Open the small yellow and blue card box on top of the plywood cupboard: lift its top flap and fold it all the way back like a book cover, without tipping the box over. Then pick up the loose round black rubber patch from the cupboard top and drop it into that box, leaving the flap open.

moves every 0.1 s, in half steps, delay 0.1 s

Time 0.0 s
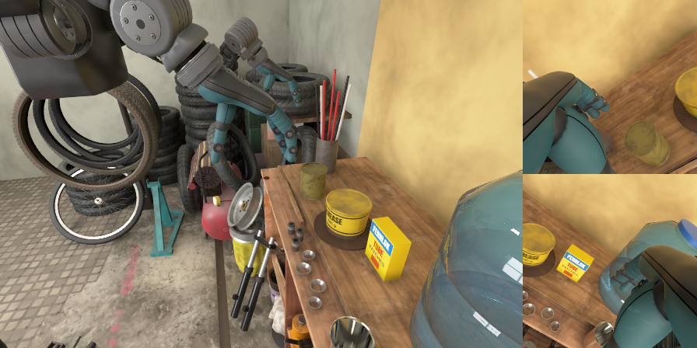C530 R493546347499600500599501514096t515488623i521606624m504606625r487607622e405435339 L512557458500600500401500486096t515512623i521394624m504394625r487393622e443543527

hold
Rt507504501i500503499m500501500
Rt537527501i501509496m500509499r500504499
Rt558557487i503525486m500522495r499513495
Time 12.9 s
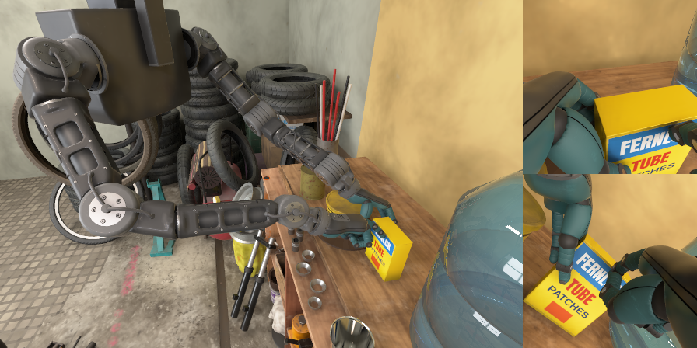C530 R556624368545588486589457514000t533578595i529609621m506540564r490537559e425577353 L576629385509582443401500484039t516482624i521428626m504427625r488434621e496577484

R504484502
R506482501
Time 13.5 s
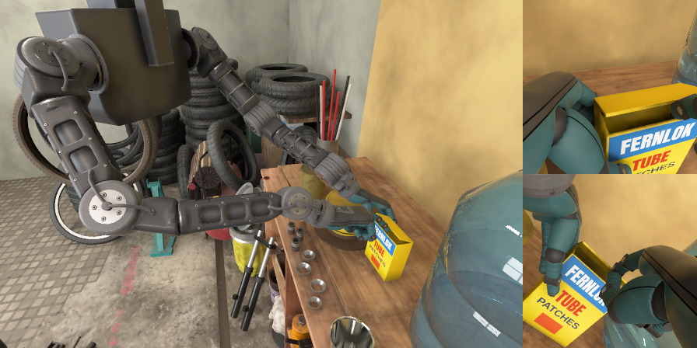C530 R558619368545588486589457514000t533578595i529609622m506540564r490537559e427575352 L576629385509582443401500484039t516482624i521427626m504427625r488435621e496577484

R543480509i500501499
R549486508
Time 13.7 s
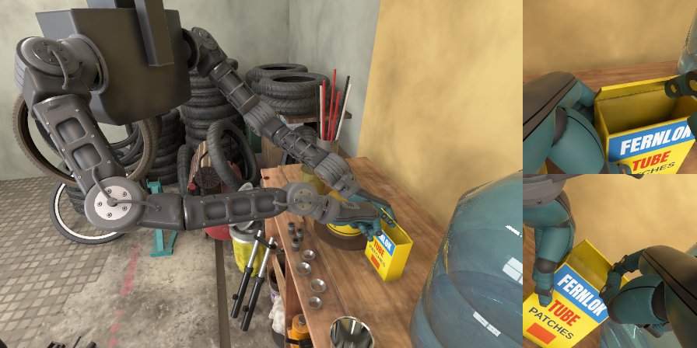C530 R561616369545588487589457514000t533578595i529610622m506540564r490537559e431574352 L576629385509582443401500484039t516482624i521428626m504427625r488435621e496577484

R550496510 Lt499483496r500501500
R547508509
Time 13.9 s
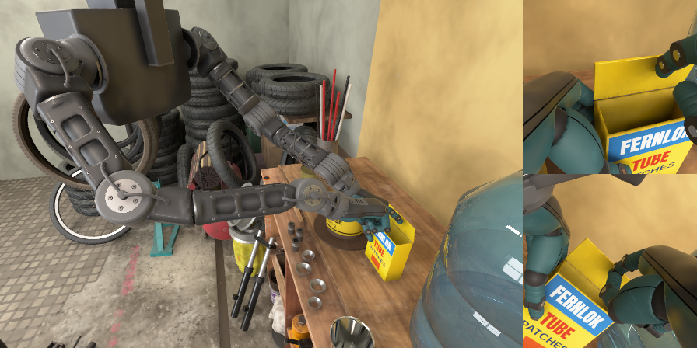C530 R566615370545588486589457514000t533578595i529610621m506540564r490537559e435571355 L576629385509582443401500484039t516482624i521427626m504427625r488435621e496577484

R539518508
R529524505
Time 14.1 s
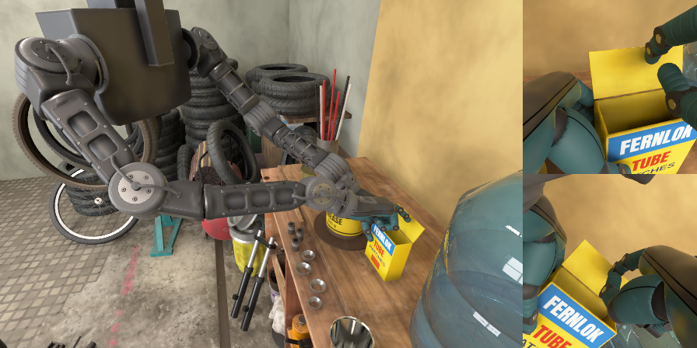C530 R571615371545588486589457514000t533578595i529611621m506540564r490537559e440569358 L576629385509582443401500484039t516481624i521427626m504427625r488435621e496577484

R519524504
R512522501
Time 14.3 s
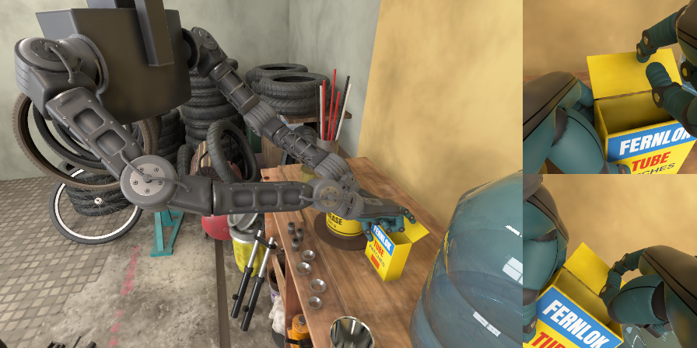C530 R575618371545588486589457514000t533578595i529611621m506540564r490537559e444568361 L576629385509582443401500484039t516481624i521428626m504427625r488435621e496577484

R506516499i500499500
R502508500
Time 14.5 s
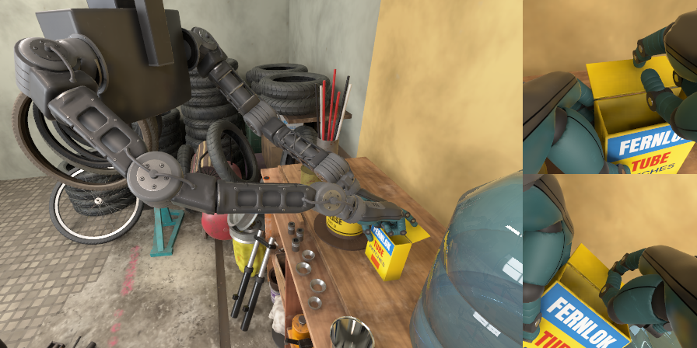C530 R576620371545588486589457514000t533578595i529611621m506540564r490537559e446567364 L576629385509582443401500484039t515481624i521428626m504427625r488436621e496577484

R496492498i500499501
R488470497
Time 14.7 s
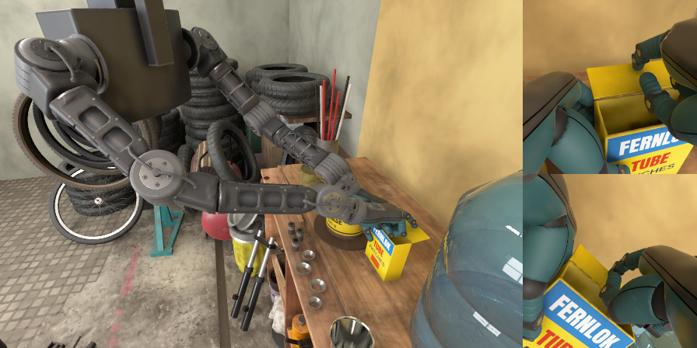C530 R576621371545588486589457515000t533578595i529611621m506540564r490537559e446567364 L576629385509582443401500484039t515481624i521428626m504427625r488436621e496577484

R473450495e468502453
R455440491
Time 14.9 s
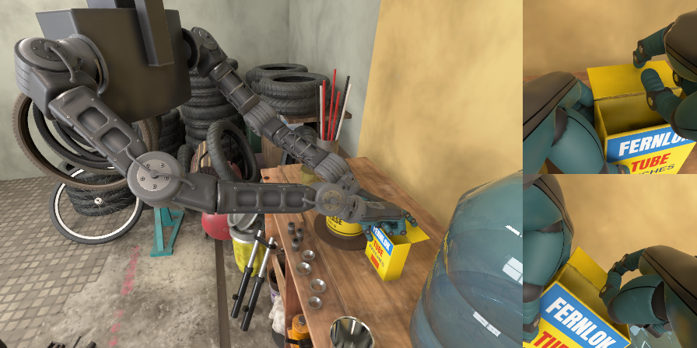C530 R575618371545588486589457514000t533578595i529610621m506540564r490537559e445567362 L576629385509582443401500484039t515482624i521428626m504427625r488436621e496577484

R453450491
R471474495
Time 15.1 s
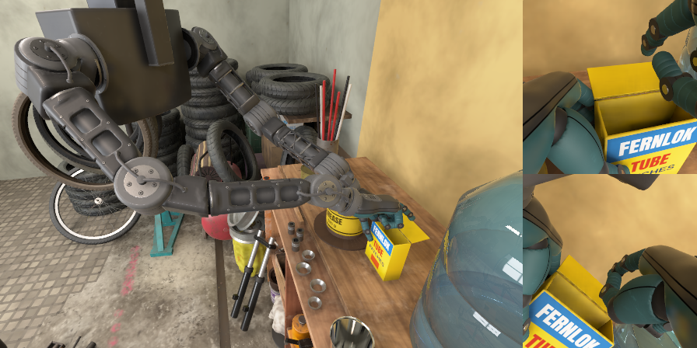C530 R571612371545588486589457514000t533578595i529610622m506540564r490537559e440568356 L576629385509582443401500484039t515482624i521428626m504427625r488436621e496577484

hold
hold
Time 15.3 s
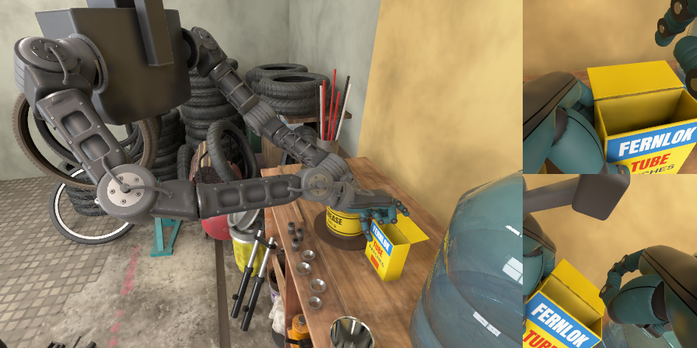C530 R567609370545588486589457514000t533578595i529610622m506540564r490537559e437569353 L575629385509582443401500484039t515482624i521428626m504427625r488436621e496577484

hold
R478498470 Lt501487498i499508498m501505499
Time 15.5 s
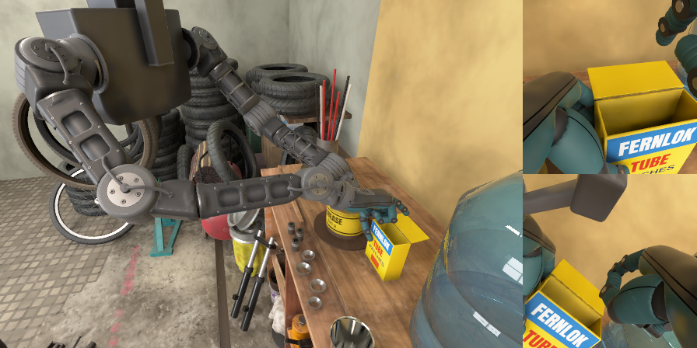C530 R568609370545588486589457514000t533578595i529610622m506540564r490537559e437569353 L576629385509582443401500484039t515482624i521428626m504427625r488436621e496577484

R459496440 Lt500496500i500503500m500502500
R444496418 Lt500501500i500499500m500499500r500499500
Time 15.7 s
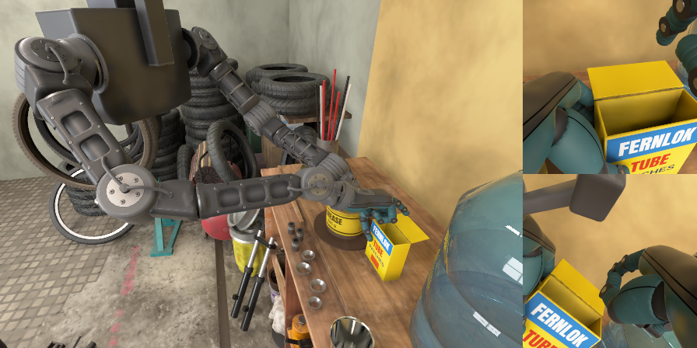C530 R567609369545588486589457514000t533578595i529610622m506540564r490537559e436568352 L576629386509582443401500484039t515482624i521428626m504427625r488436621e496577484

R445494422 L498496500t500503500i500497500m500497500r500496500
R445494426 L497482525t500504500i500495500m500495500r500494500
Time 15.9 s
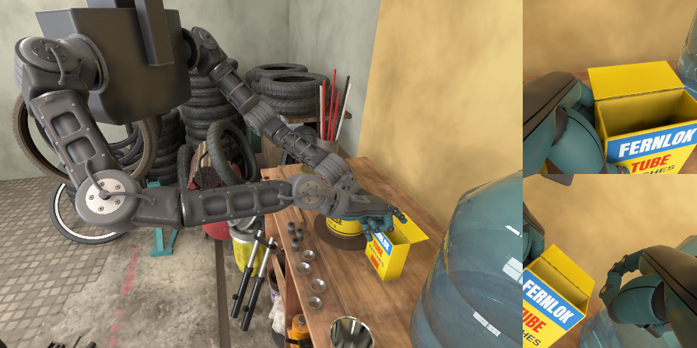C530 R561608360545588486589457514000t533578595i529610622m506540564r490537559e430568345 L575629385509582443401500484042t514483624i521427626m504426626r488435621e496577484

R445494426500500502500 L493466547t500515499i500482499m500484499r500477501e505514562
R445496426 L487446564t500518500i500478500m500481500r500478501e507514582
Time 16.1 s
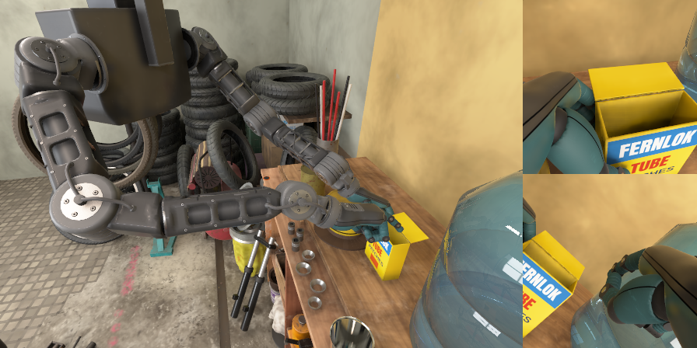C530 R555608353545588486589457514000t533578595i529610622m506540564r490537559e424567340 L575628387509582443401500484046t514485624i521424626m504424626r488432621e496578486

R447494426 L484432568i500484500m500485500r500483501e508508586
R447494424 L484416566t501506500m500493500r500489499e507502582
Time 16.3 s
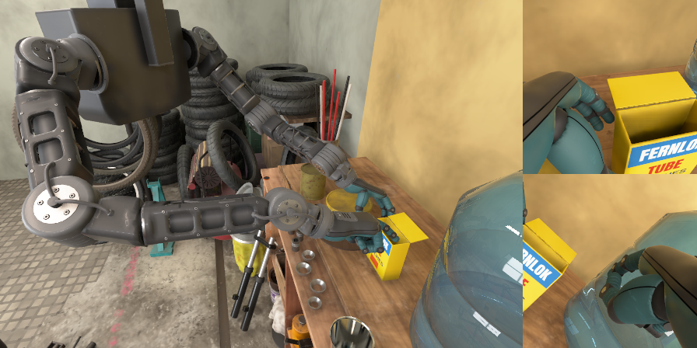C530 R550607345544589486589458514000t533578595i529610622m506540564r490537559e418564335 L574623393509582443401500484071t514497624i521410626m504411625r488415622e497579495

R450494429 L483414558r500493499e510496567
R466496454 L488440536i500501500
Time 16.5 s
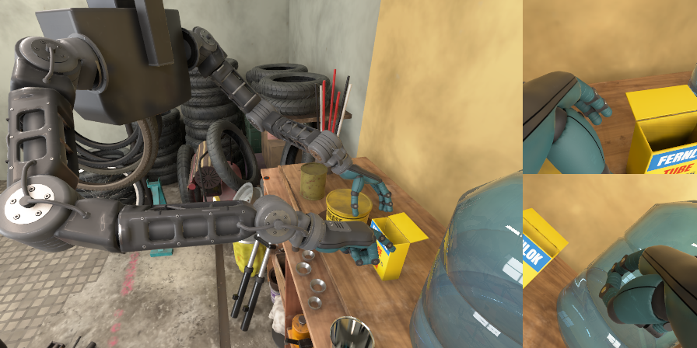C530 R544606338544589486589458514000t533578595i529610622m506540564r490537559e413561330 L572615400510582443401500484084t515503624i521403626m504405626r487408622e497580503

L495474513
R500500498
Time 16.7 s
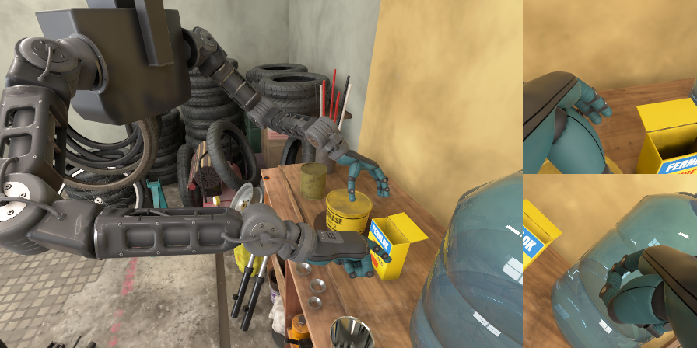C530 R540606332544589486589458514000t533578595i529610622m506540564r490537559e409558327 L571608404510582443401500484084t515503624i521404626m504404626r487404621e498579508

hold
hold
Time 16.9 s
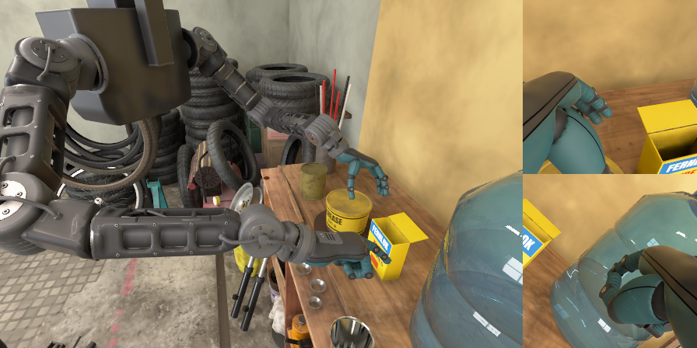C530 R540606332544589486589458514000t533578595i529610622m506540564r490537559e409558327 L571607405509582443401500484083t515503624i521404626m504404626r487404621e498579509

Li500499499m500501500
Lt500502500i498497499m500514498r500507500
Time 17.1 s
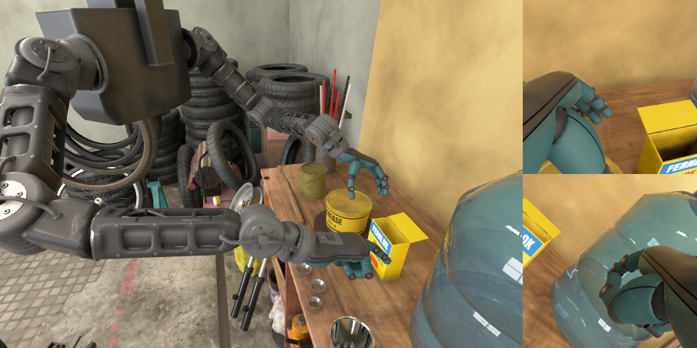C530 R540606332544589486590458514000t533578595i529610622m506540564r490537559e409558327 L571607405509582443401500484083t515503624i521404626m504404626r487404621e498579509

Lt500506500i496493499m501540482r500533492
Lt500508499i495492499m501546463r502552469
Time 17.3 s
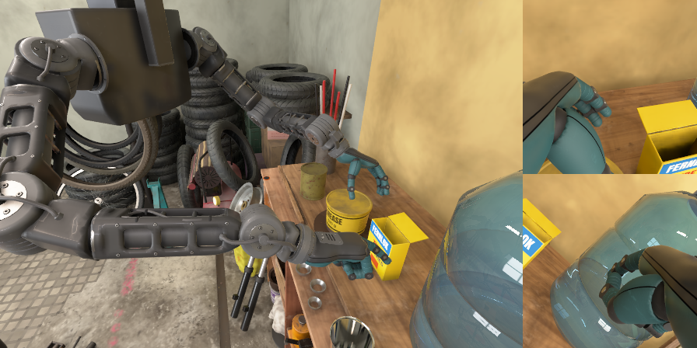C530 R540606332544589486590458514000t533578595i529610622m506540564r490537559e409558327 L571607405509582443401500484081t515504624i520402625m504414624r487409621e498579509

Lt500507499i496494499m502531457r503543452
Lm501513472r503520457
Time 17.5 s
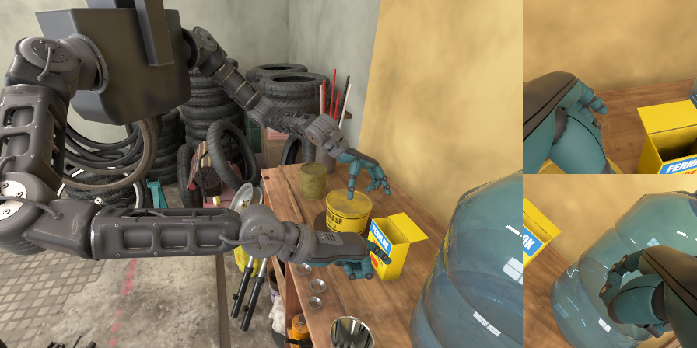C530 R540606332544589486590458514000t533578595i529610622m506540564r490537559e409558327 L571607405509582443401500484072t515509624i517396624m505450597r488450601e498579509

Lr501504477
Lm500501494r500500492
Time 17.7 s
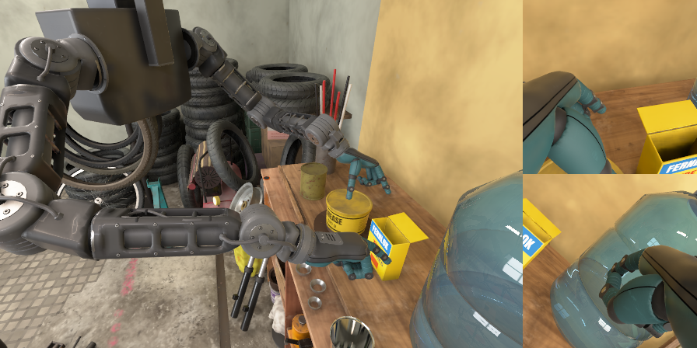C530 R540606332544589486590458514000t533578595i529610622m506540564r490537559e409558327 L571607405509582443401500484072t515512623i515394624m506456579r490460571e498579508

Lr500500497
L492484515504506498500t500485501i500511501m500500497
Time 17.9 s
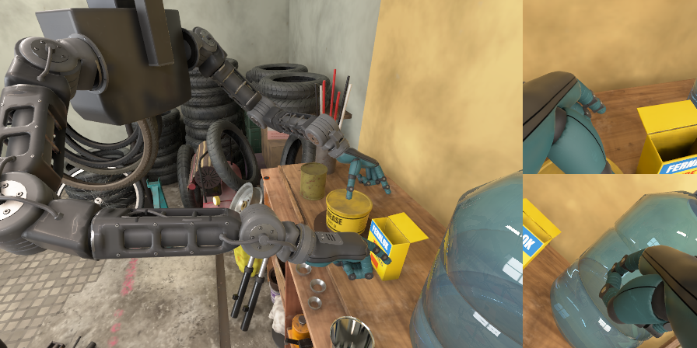C530 R540606332544589486590458514000t533578595i529610622m506540564r490537559e409558327 L571607405509582443401500484072t515512623i515394624m506456576r490460567e498579508

L474454539509520495500t500483500
L457438563513534492500t500486497i500513499
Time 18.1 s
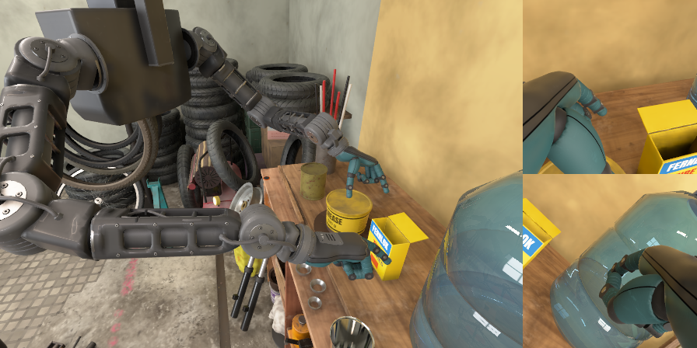C530 R540606331544589486590458514000t533578595i529610622m506540564r490537559e409558327 L570605406508583444401501487060t515504624i515402625m506456575r490460566e498579510

L445448581513538490500t500491492i500513489e505466614
L436470588513538490500t500489484i500515483
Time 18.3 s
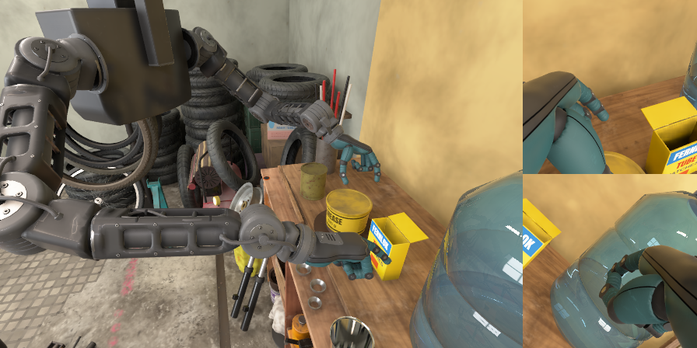C530 R540606332544589486590458514000t533578595i529610622m506540564r490537559e409558327 L565598413504585448400505500047t515495622i515410624m506456575r490460566e499577518

L432486590513540492500t500491487
L432496592515540492500
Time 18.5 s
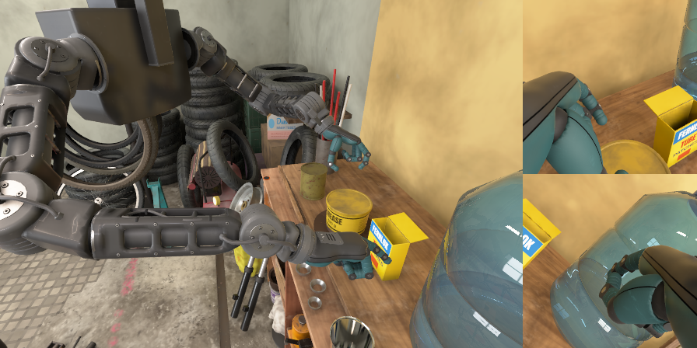C530 R540606332544589486590458514000t533578595i529610622m506540564r490537559e409558327 L558596423501587451401508512033t516487612i516421611m506456575r490460566e499573531

L434504592515540492500t500498499i500500501
L432510592513538492500t500495499i500504500m500500498r500500498
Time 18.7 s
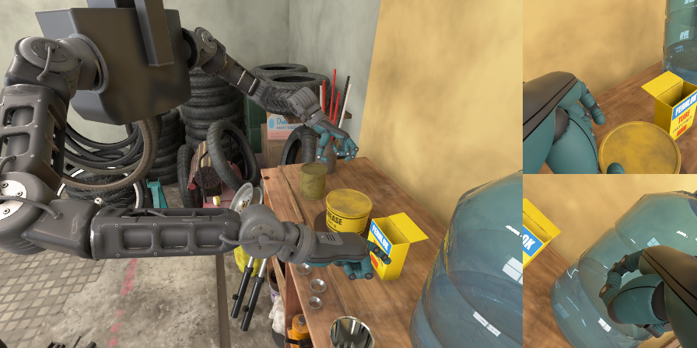C530 R540606332544589486590458514000t533578595i529610622m506540564r490537559e409558327 L552596432498590456404511526030t516485608i516422608m506456575r490460566e497568543

L432516592513538492500t500499500i500502499m500500499r500500499
L434522592513540492500t500496499i501504497m500500498r500500498
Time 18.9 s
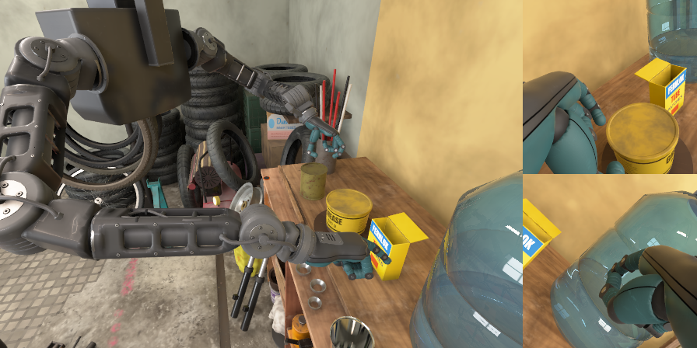C530 R540606332544589486590458514000t533578595i529610622m506540564r490537559e409558327 L545597442495592460409512539027t516482608i516424609m506456573r490460565e494561554

L434526590513540492500t500502499i500498499m500500501r500500501
L434530590513538492500
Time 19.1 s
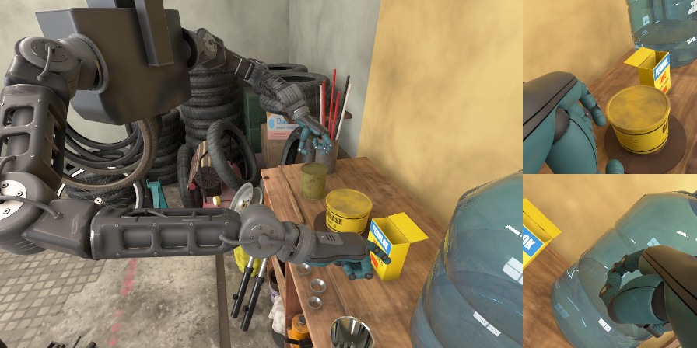C530 R540606332544589486590458514000t533578595i529610622m506540564r490537559e409558327 L538600451493594466415513552025t516481607i516426607m506456573r490460565e491551564

L434532588513538490500
L436536588513538490500
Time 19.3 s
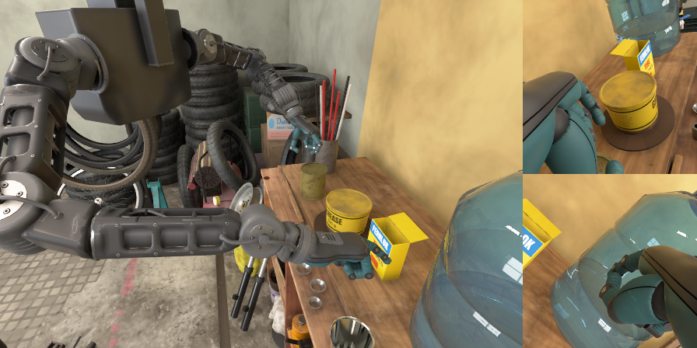C530 R540606332544589486590458514000t533578595i529610622m506540564r490537559e409558327 L531603460492595471423513563028t516483607i516423607m506456574r490460566e488539571

L437540586513538492500
L437544586515538492500
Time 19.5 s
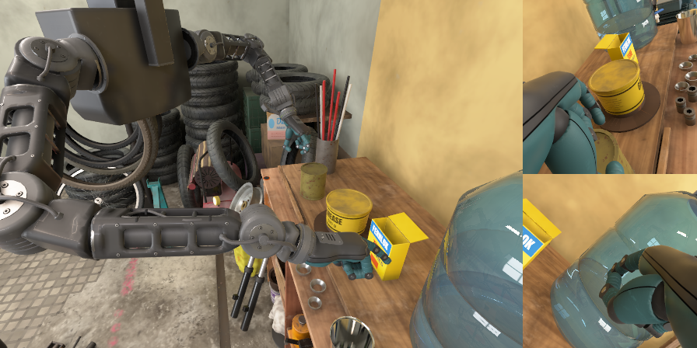C530 R540606332544589486590458514000t533578595i529610622m506540564r490537559e409558327 L525607469492597476433512573029t516484607i516423607m506456574r490460566e486526575

L437548584515538492500
L437552582513538492500
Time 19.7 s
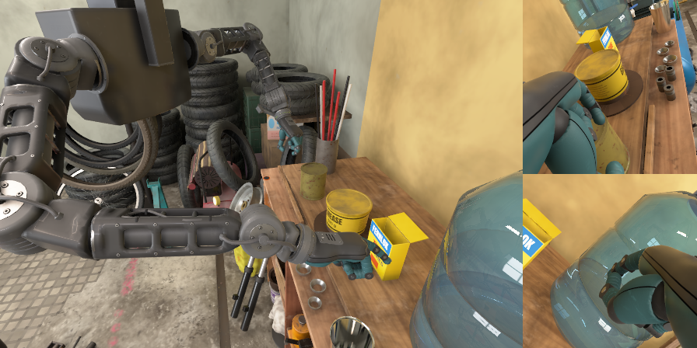C530 R540606332544589486590458514000t533578595i529610622m506540564r490537559e409558327 L519611478493598483443510582029t516484607i516423607m506456574r490460566e485517576

L439556580513538492500
L440560577513538490500
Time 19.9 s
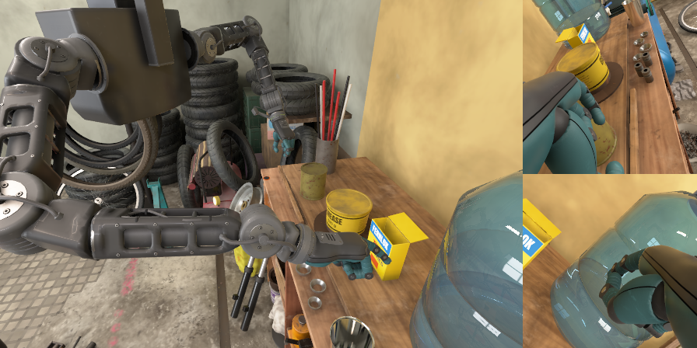C530 R540606332544589486590458514000t533578595i529610622m506540564r490537559e409558327 L513617487494599488455508589029t516484607i516423607m506456574r490460566e485510576

L444566575515538490500
L450574568513534492500
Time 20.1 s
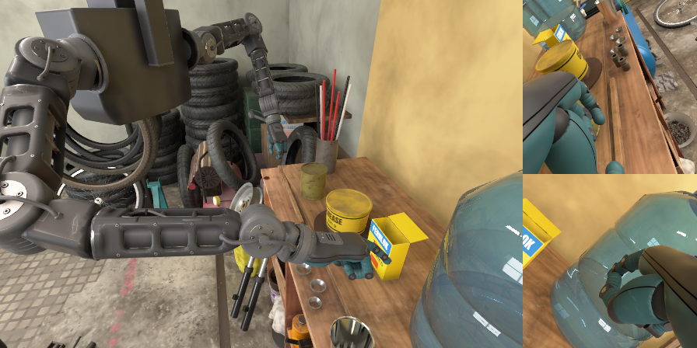C530 R540606332544589486590458514000t533578595i529610622m506540564r490537559e409558327 L507623495496600493467505594029t516484607i516423607m506456574r490460566e485508576

L455580560511528495500
L463582547508518497500
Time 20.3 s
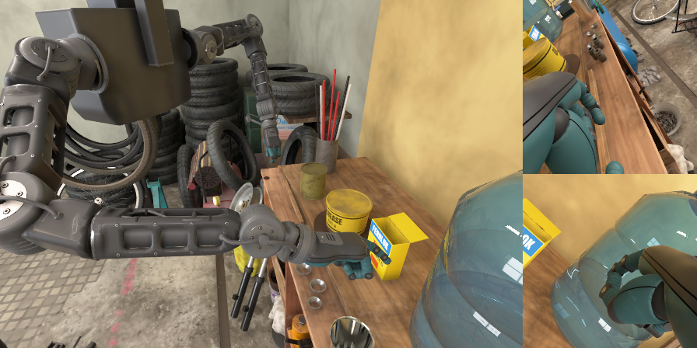C530 R540606332544589486590458514000t533578595i529610622m506540564r490537559e409558327 L503631501499600498479502598029t516484607i516423607m506456574r490460566e485508576

L473578531504510498500
L486560516
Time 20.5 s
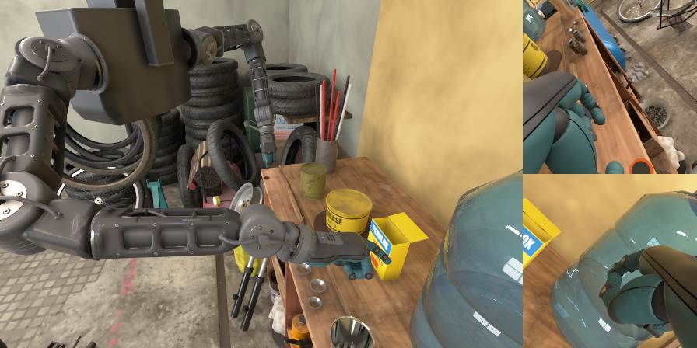C530 R540606332544589486590458514000t533578595i529610622m506540564r490537559e409558327 L499639506500600500484500599029t516484607i516423607m506456574r490460566e485513576

L495530507
hold
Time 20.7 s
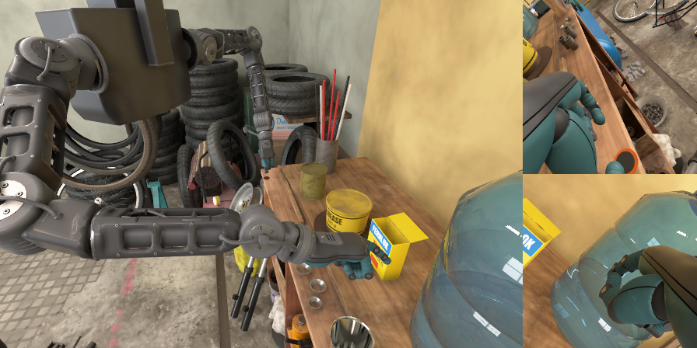C530 R540606332544589486590458514000t533578595i529610622m506540564r490537559e409558327 L498645507500600500485500599029t516484607i516423607m506456574r490460566e484519577

hold
hold
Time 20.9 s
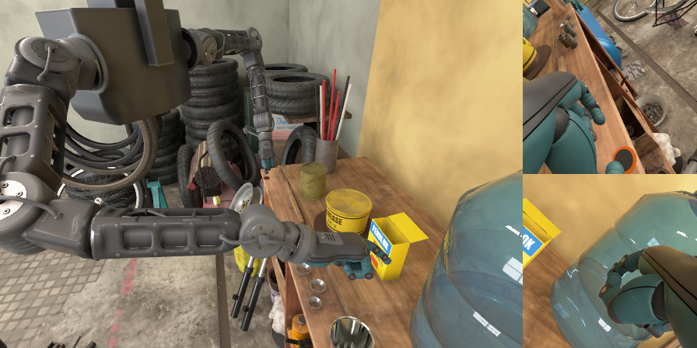C530 R540606332544589486590458514000t533578595i529610622m506540564r490537559e409558327 L498645507500600500485500599029t516484607i516423607m506456574r490460566e484520577

hold
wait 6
L506516499
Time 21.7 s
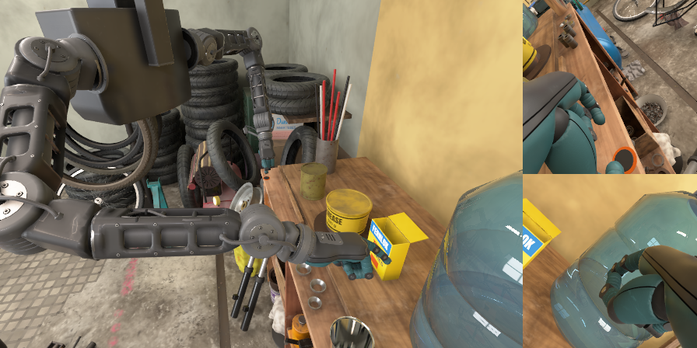C530 R540606332544589486590458514000t533578595i529610622m506540564r490537559e409558327 L498645507500600500485500599029t516484607i516423607m506456574r490460566e484520577

L510530501
Re502496498 L508540503e486544504
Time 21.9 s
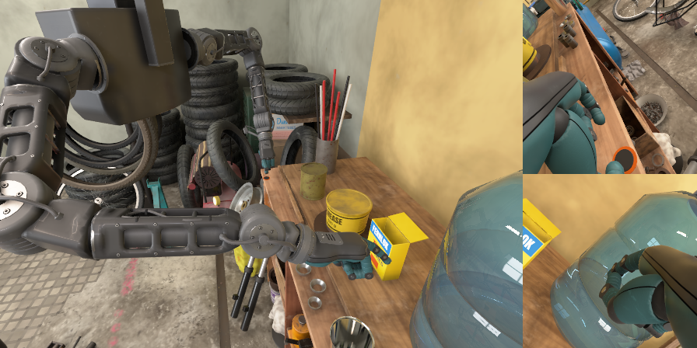C530 R540606332544589486590458514000t533578595i529610622m506540564r490537559e409558327 L499645507501600500485500599029t516484607i516423607m506456574r490460566e484521577

L508540503500500502500
L506542503
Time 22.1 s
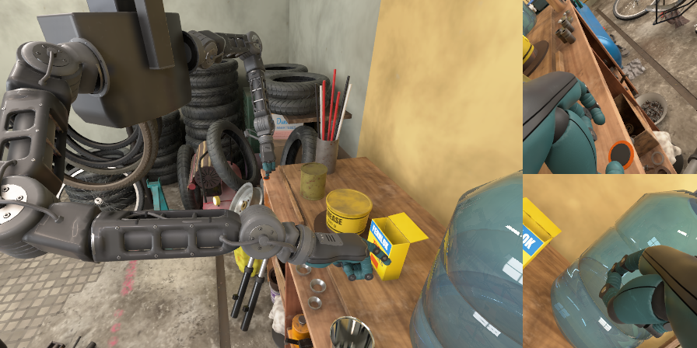C530 R540607332544589486590458514000t533578595i529610622m506540564r490537559e409559326 L499649508500600500485500599029t516484607i516423607m506456574r490460566e484524577

L500552502
L498528498
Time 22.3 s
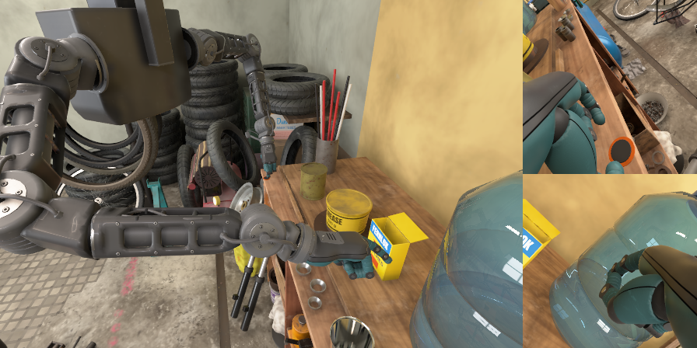C530 R540606332544589486590458514000t533578595i529610622m506540564r490537559e409557327 L500652508500600500485500599029t516484607i516423607m506456574r490460566e482528578

L502512500
L502510502
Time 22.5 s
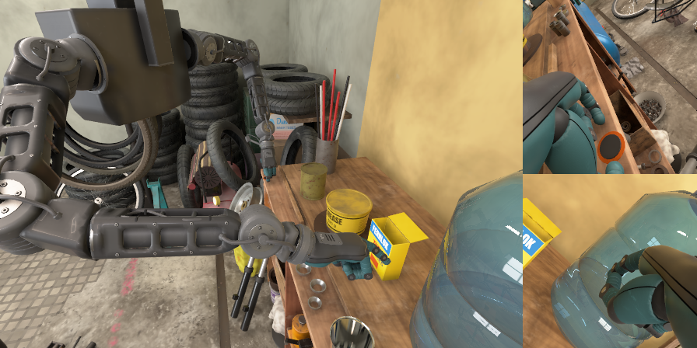C530 R540606332544589486590458514000t533578595i529610622m506540564r490537559e409557327 L500655508499600500485500599029t516484607i516423607m506456574r490460566e481532577

hold
hold
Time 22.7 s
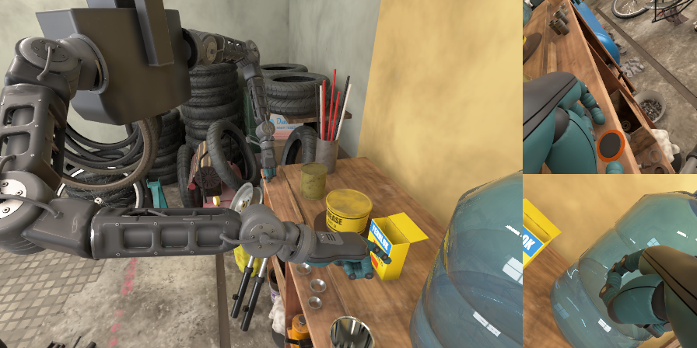C530 R540606332544589486590458514000t533578595i529610622m506540564r490537559e409557327 L500656508500600500485500599029t516483607i516423607m506456574r490460566e481532577

Lt500495500i500504501
hold
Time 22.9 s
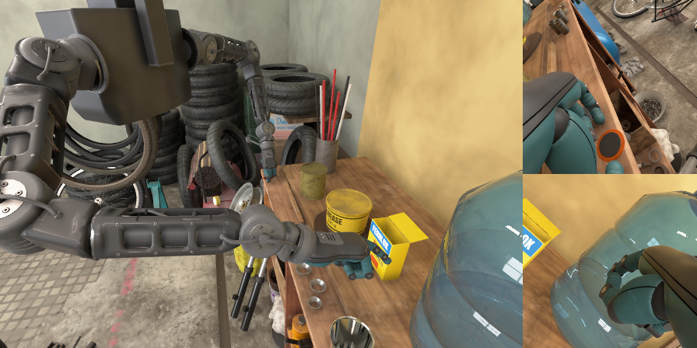C530 R540606332544589486590458514000t533578595i529610622m506540564r490537559e409557327 L500656508500600500485500599029t516483607i516423607m506456574r490460566e481532577

Lt501495500i501505501
L498506502t501497500i500504501
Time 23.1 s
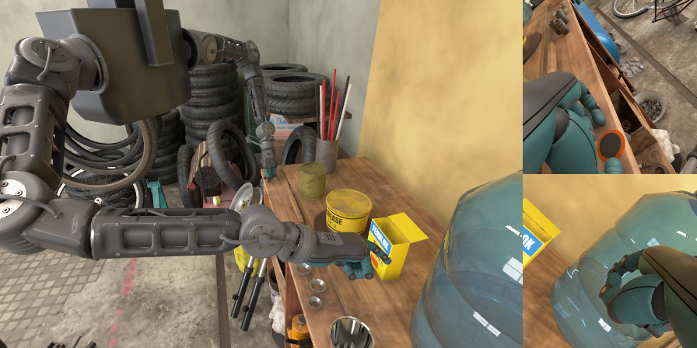C530 R540606332544589486590458514000t533578595i529610622m506540564r490537559e409557327 L500656507500600500485500599024t516479606i516426607m506456574r490460566e481533577

Li501504501
Li500504501
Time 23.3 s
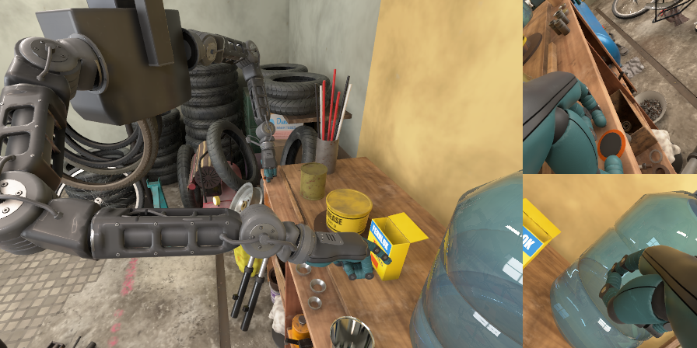C530 R540606332544589486590458514000t533578595i529610622m506540564r490537559e409557327 L500656507500600500485500599021t517478606i517428607m506456574r490460566e481533577

Lt500499500i500504501
Lt500497500i500504501
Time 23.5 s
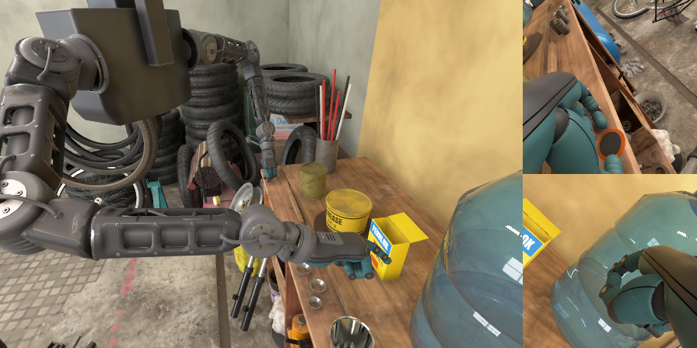C530 R540606332544589486590458514000t533578595i529610622m506540564r490537559e409557327 L500656507500600500485500599020t517478606i517430607m506456574r490460566e481533577

Lt500496500i500504501
Lt501496500i501504501
